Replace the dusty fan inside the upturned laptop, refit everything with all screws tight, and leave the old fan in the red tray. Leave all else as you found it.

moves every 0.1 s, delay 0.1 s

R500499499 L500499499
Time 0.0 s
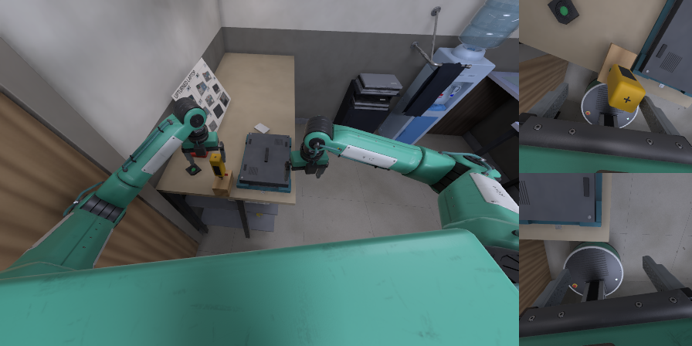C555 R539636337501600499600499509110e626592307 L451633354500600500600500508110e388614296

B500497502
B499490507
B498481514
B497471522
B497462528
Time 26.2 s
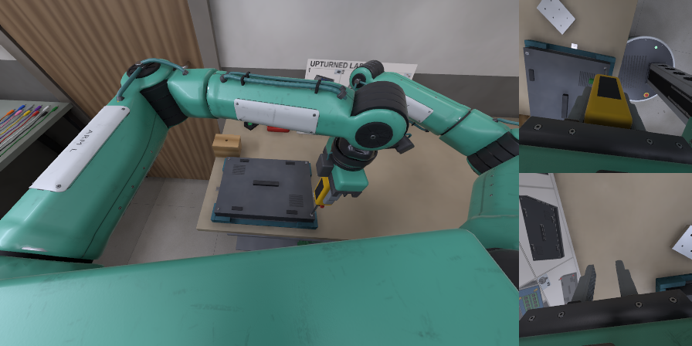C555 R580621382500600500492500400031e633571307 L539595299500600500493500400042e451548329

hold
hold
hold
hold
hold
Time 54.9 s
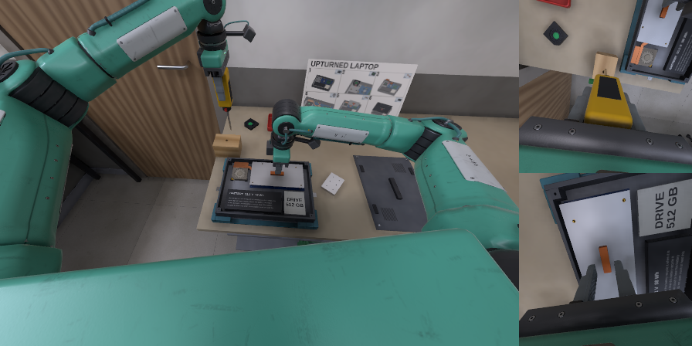C555 R516626340500600500492500400028e607579326 L472579378501600500492500400042e399546323

R499510499
R499515498
R500516499
R500512499
R500507499
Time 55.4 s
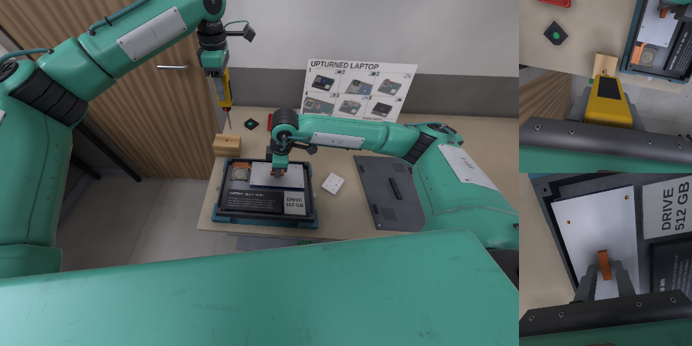C555 R516633340500600500491500400028e607582325 L472579378501600500492500400042e399546323

hold
hold
R500499499501500501472
hold
R500499499500500500500
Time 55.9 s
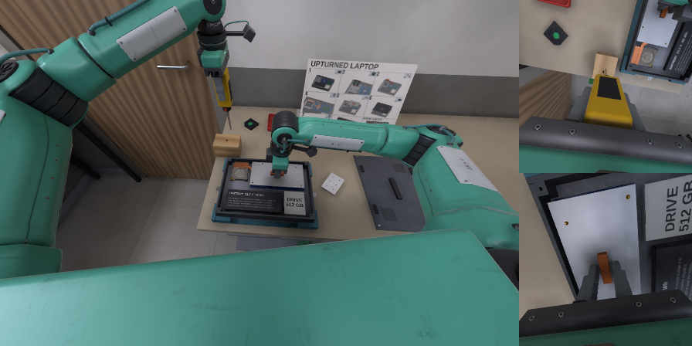C555 R516634340499600500491500400013e608583325 L472579378501600500492500400042e399546323

hold
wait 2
R500492499
R501485500 L500498498
R506482505 L505500492e501495500
R514484513 L511503483e498492498
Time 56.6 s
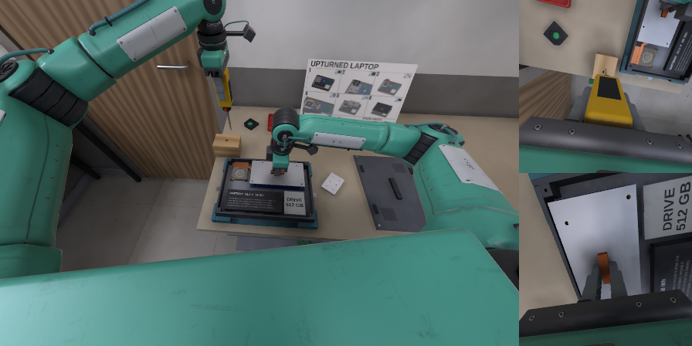C555 R517630341499600500492500400013e609580325 L473579378501600500492500400042e399545323

R526487526 L521507470e499497499
R537490536 L530512458e504503502
R543494542 L536516451e508508504
R545497545501500500500 L538517447e513510506
R544503545 L538517446e516511507
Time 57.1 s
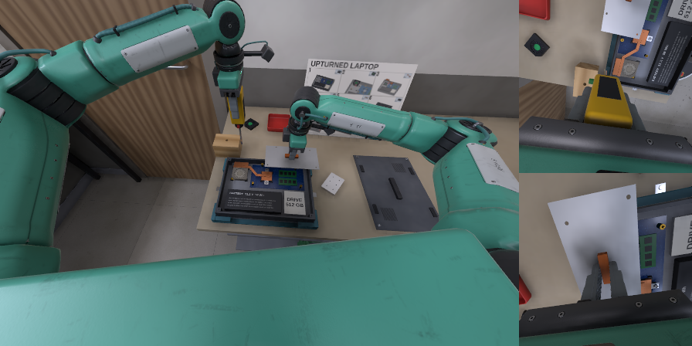C555 R535625359499600500492500400013e620574319 L487586357501600501492501400042e401546324

R542511542501500500500 L537516448e521509508
R535525535 L531514455e520506507
R525536525 L523510466
R513536513 L514505479
R504529504 L507502488
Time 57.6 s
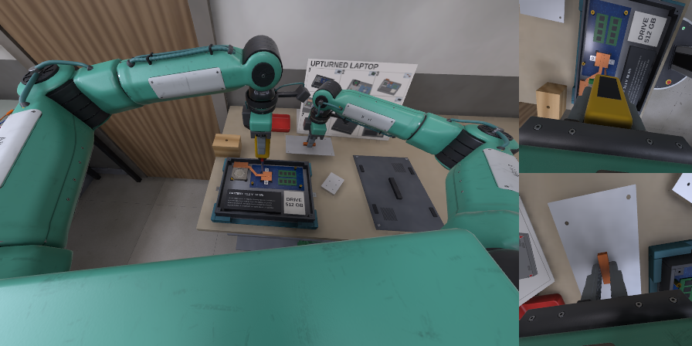C555 R554638378498600500491500400013e623578315 L503594334501600501492501400042e410549327

R499518500501499500500 L502500494
R498509499501499500515
R499504498
hold
hold
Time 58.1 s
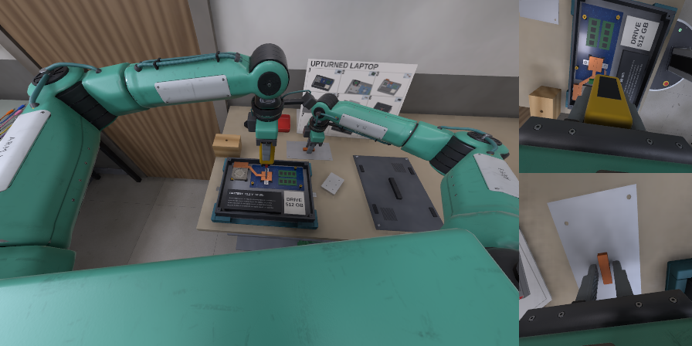C555 R555645379498600501492501400028e623580315 L504595332501600500492501400042e411549327

hold
hold
L500503499
L501508500
L500511500
L500512499
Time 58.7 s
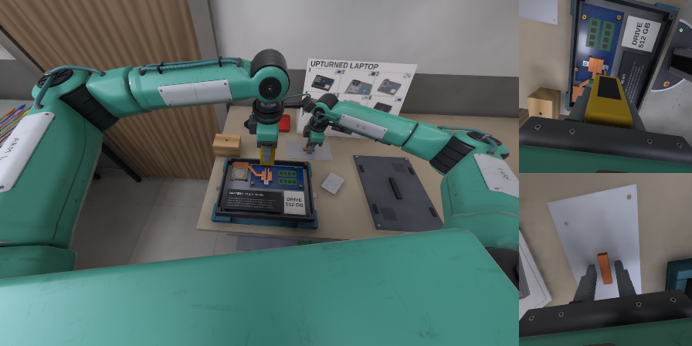C555 R555645379498600501492501400028e623580315 L505598333501600500492501400042e411551328

L499511499
L499509499
hold
L500508500
hold
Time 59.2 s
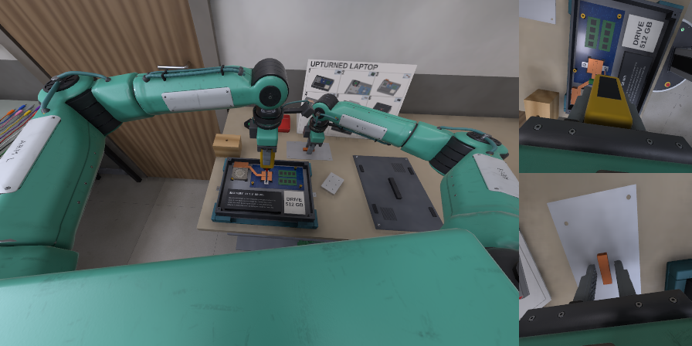C555 R555645379499600501492501400028e623580316 L505600333501600500492501400042e412553328

hold
hold
hold
hold
hold
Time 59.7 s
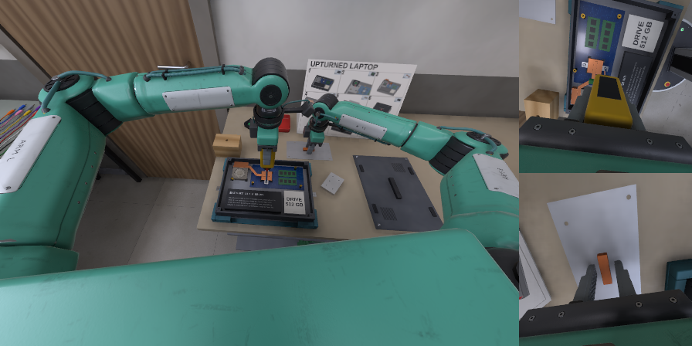C555 R555645379499600501492501400028e623580316 L505600333501600500492500400042e412553328

hold
hold
hold
hold
hold
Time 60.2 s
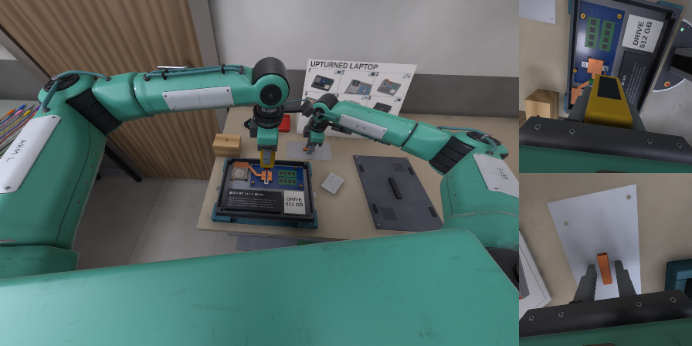C555 R555645379499600501492501400028e623580316 L505600333501600500492500400042e412553328

R499495499
R499488499
R498485500500495500500
R497485500500487500492
R496486500500476500500
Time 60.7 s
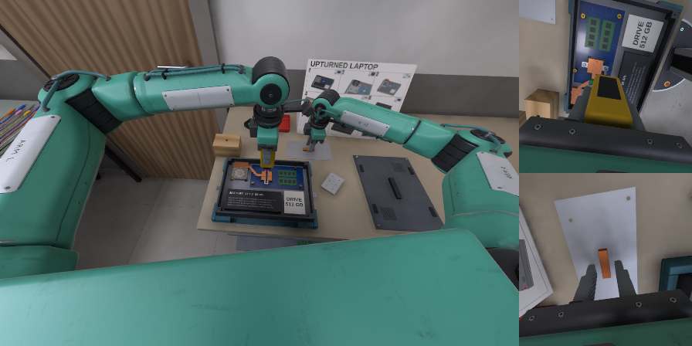C555 R554640379498600501498501400028e623579316 L505600333501600500492500400042e412552328

R495487500500467499500
R494489500501461499500 L499510499
R493490500501458500500
R493491499500456500500
R493491500500456499500
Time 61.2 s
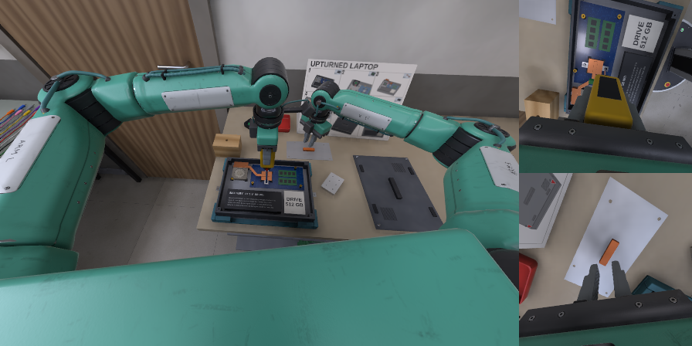C555 R551634379498600500563501422020e622575318 L505600333501600500492501400042e412553328

R494491500501456499500
R494492500501456499500
R494492500500457499500
R493492500500457499500
R493492500500457499500
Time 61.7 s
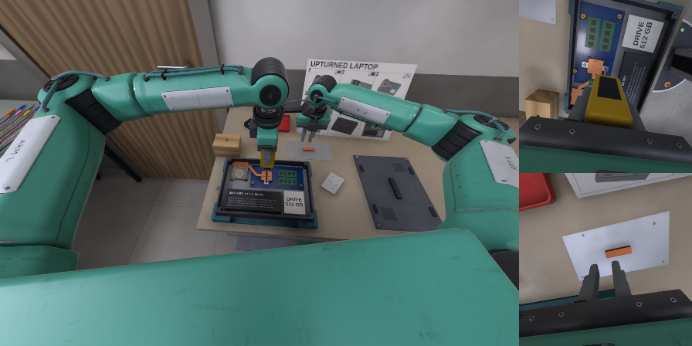C555 R548629380499600500600501504020e620571320 L505600333501600501492501400042e412553328

R494492500501459500500
R495494500501467500500
R496496500500476499500
R497497500500485499500
R499498500500493500500
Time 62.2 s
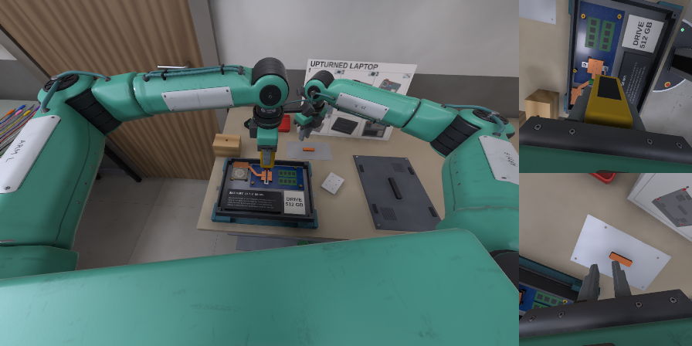C555 R546627380500600500583500555020e618570322 L505600333501600501492501400042e412553328

R500499499500497500500
hold
hold
hold
hold
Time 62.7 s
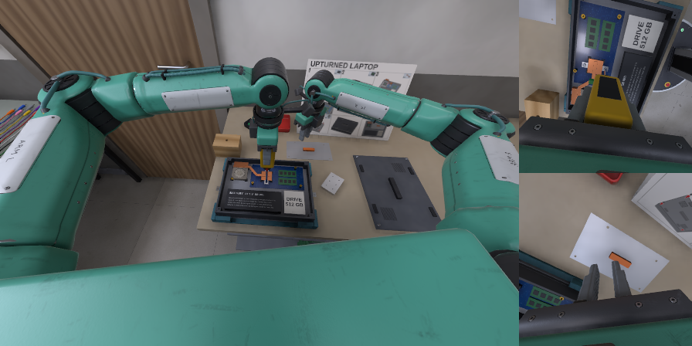C555 R546626380500600500581500559020e618569322 L505600333501600501492501400042e412553328

hold
R498500500
hold
hold
hold
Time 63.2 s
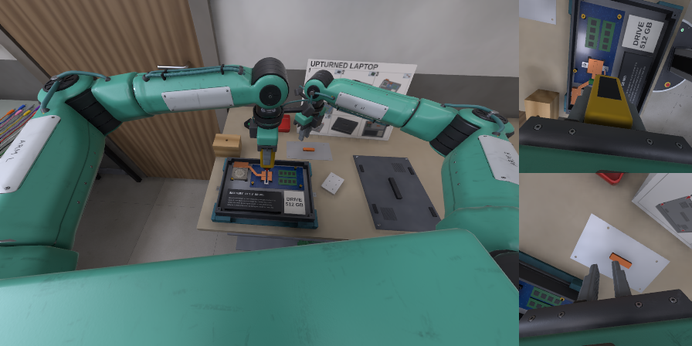C555 R545627380500600500581500559020e618569322 L505600333501600501492501400042e412553328

hold
hold
hold
hold
R500499500
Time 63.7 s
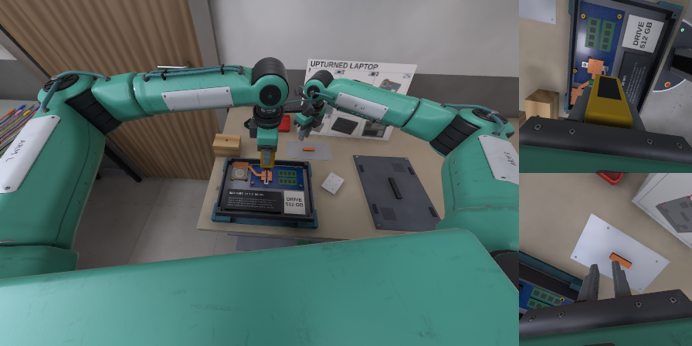C555 R545627380500600500581500559020e618569322 L505600333501600501492501400042e412553328

hold
hold
hold
hold
hold
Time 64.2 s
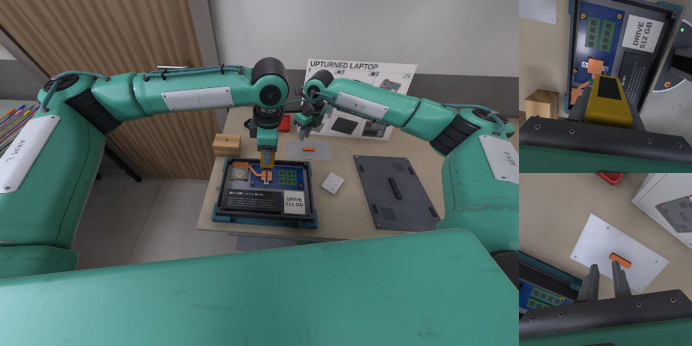C555 R546627380500600500581500559020e618569322 L505600333501600501492501400042e412553328

hold
hold
hold
hold
hold
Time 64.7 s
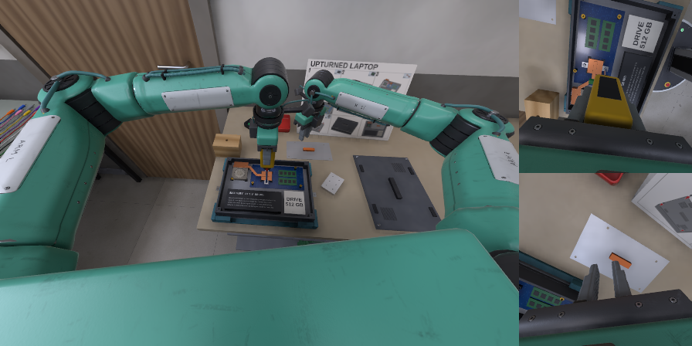C555 R546627380500600500581500559020e618569322 L505600333501600501492501400042e412553328

hold
L499508499
L499503499
L499496499
L499486500
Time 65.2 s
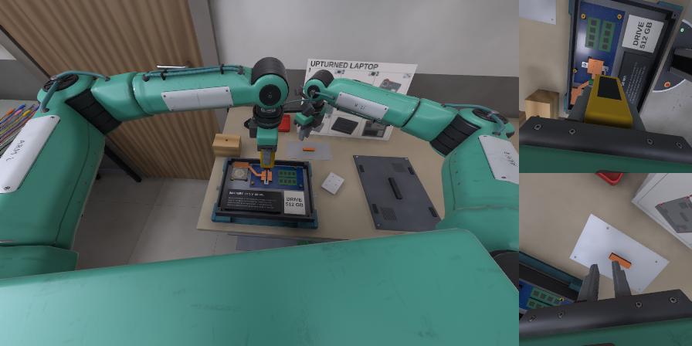C555 R546627380500600500581500559020e618569321 L505600333501600500492500400042e411552327

R499498498 L500477502500500500500
L501480511
L501491522
L501498528
L501502527
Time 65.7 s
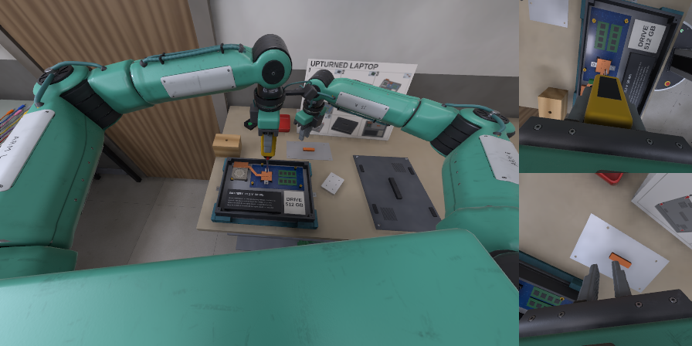C555 R545626380500600500581500559020e618569321 L506593340501600500492500400042e413549328

L500502517e505498501
L500500507
L499498501
hold
hold
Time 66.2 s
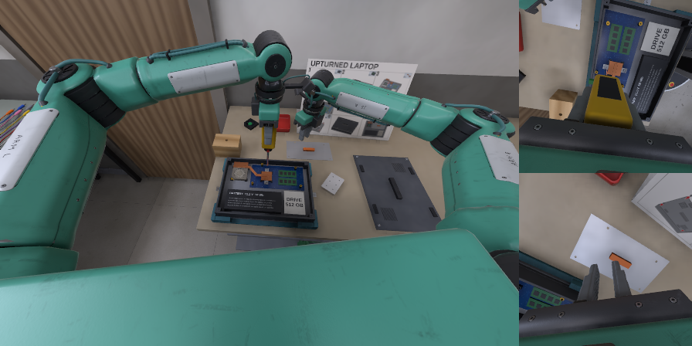C555 R545626379500600500581500559020e618569321 L506594347501600500492500400042e415549328

hold
L499503499
L499509499
L499513499
L499514499
L499512498
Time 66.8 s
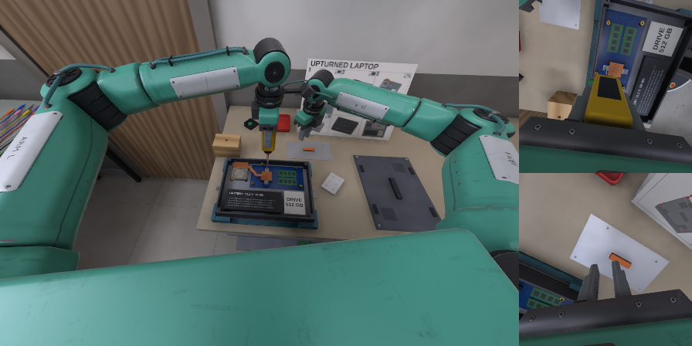C555 R545626379500600500581500559020e618569321 L506599347501600500492500400042e414552328

L499508498
L499508499
hold
hold
hold
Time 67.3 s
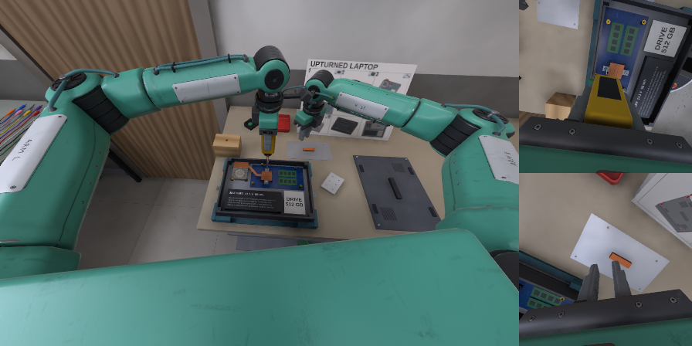C555 R546627380500600500581500559020e618569322 L506601347501600500492500400042e415553329

hold
hold
hold
hold
hold
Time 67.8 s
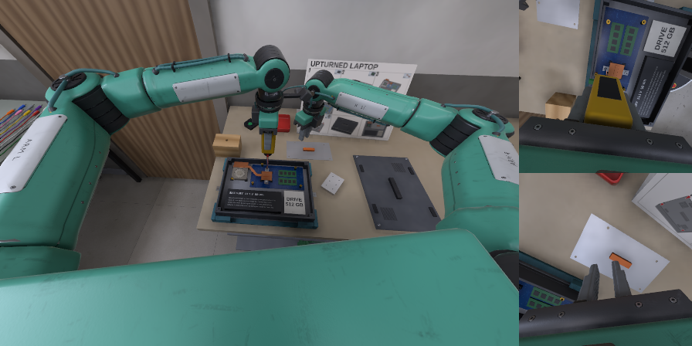C555 R546627380500600500581500559020e618569322 L506600348501600500492500400042e415553329

hold
hold
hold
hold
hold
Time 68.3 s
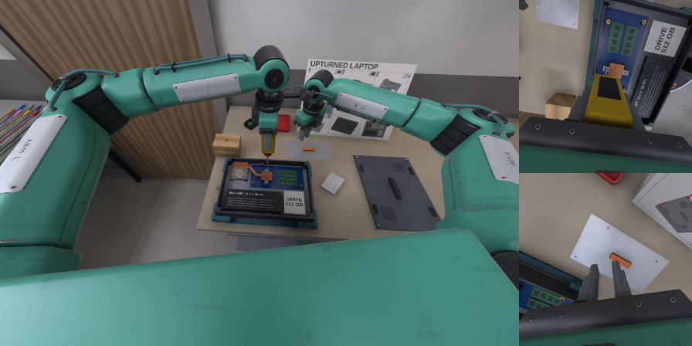C555 R545626380500600500581500559020e618569322 L506600347501600500492500400042e415553329

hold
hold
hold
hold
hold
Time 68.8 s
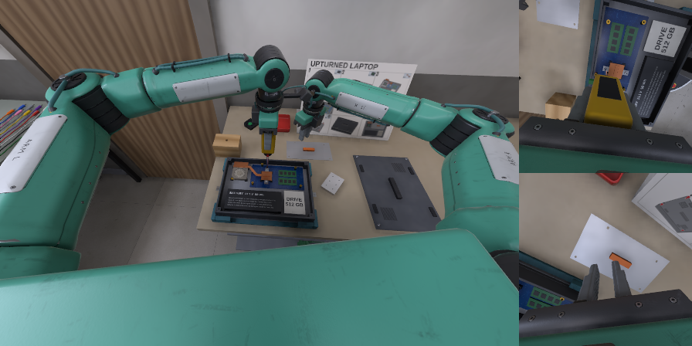C555 R546626380500600500581500559020e618569322 L506600347501600500492500400042e415552329

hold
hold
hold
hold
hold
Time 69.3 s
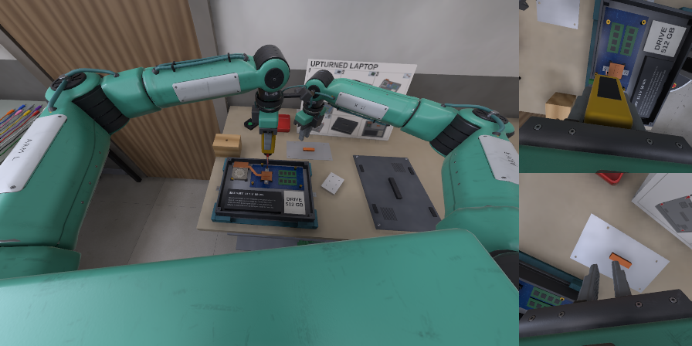C555 R546626380500600500581500559020e618569322 L506600348501600500492500400042e415552329

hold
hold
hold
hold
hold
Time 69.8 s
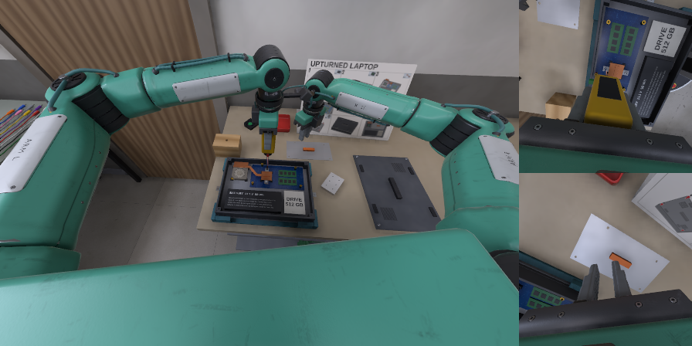C555 R545626380500600500581500559020e618569322 L506600348501600500492500400042e415552329

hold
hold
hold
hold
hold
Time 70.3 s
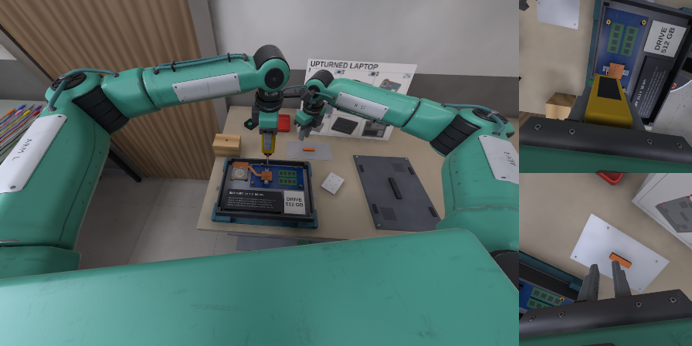C555 R545626380500600500581500559020e618569322 L506600348501600500492500400042e415552329

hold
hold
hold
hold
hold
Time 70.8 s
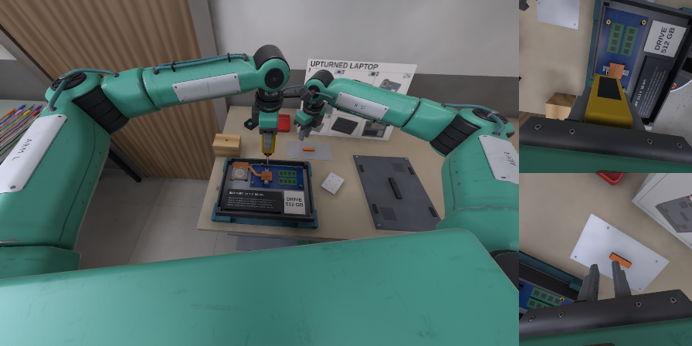C555 R545626380500600500581500559020e618569322 L506600348501600500492500400042e415552329

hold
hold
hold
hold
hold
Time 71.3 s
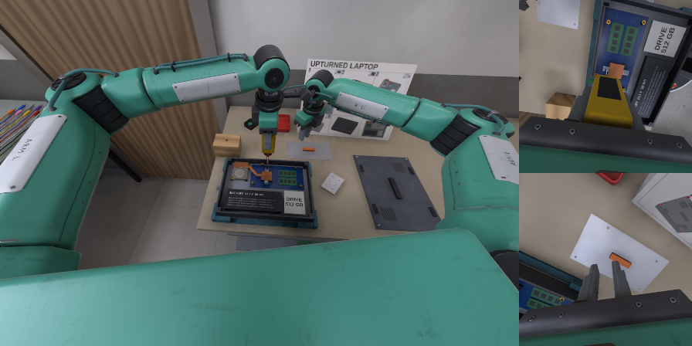C555 R545626380500600500581500559020e618569322 L506600348501600500492500400042e415552329

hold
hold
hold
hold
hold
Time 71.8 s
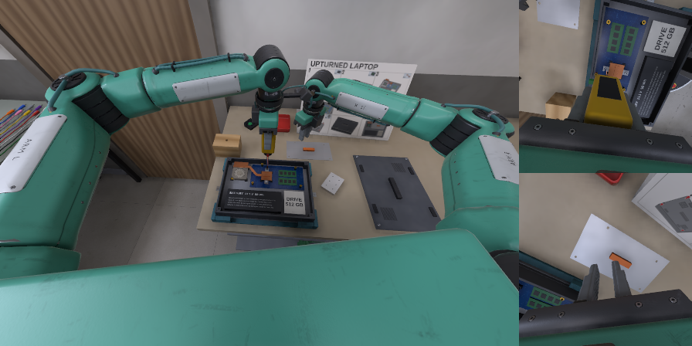C555 R546626380500600500581500559020e618569322 L506600348501600500492500400042e415552329

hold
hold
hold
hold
L499508499
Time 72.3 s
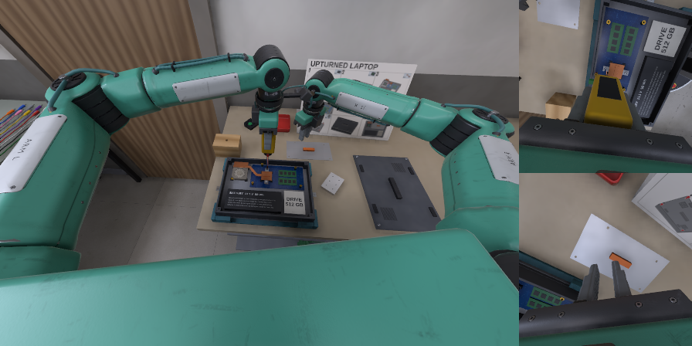C555 R545626380500600500581500559020e618569322 L506600348501600500492500400042e415552329

L499500499
R498499499 L498491499
R493499495 L495482498
R486498489e496498503 L489477497
R475499480 L473481496
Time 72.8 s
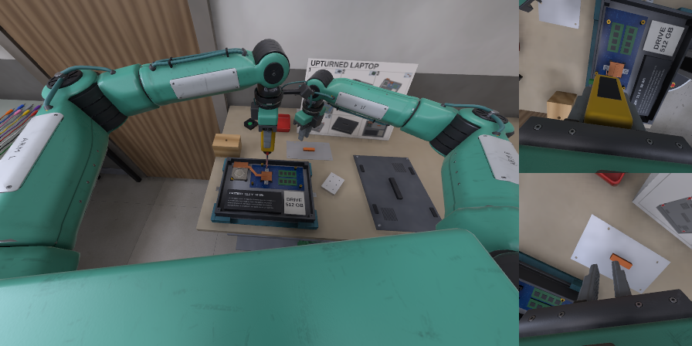C555 R543627378500600500581500559020e617569322 L505596347501600500492500400042e412549327

R463500473 L454487496
R454501467 L440492496e447499481
R451501464 L433494496e442501475
R451501463 L432495495e442501470
R451500463 L432497494500500500500e445502466
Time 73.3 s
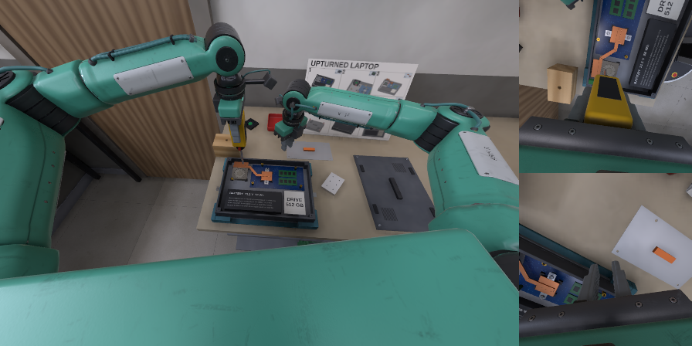C555 R522627362500600501581500559020e606571329 L476591346501600500492500400042e384549316

R452501464 L432498495e447505462
R454501466 L434497495e453505461
R464501473499500501500 L445497496e464502466
R475500480 L459498497
R486500487 L476498498
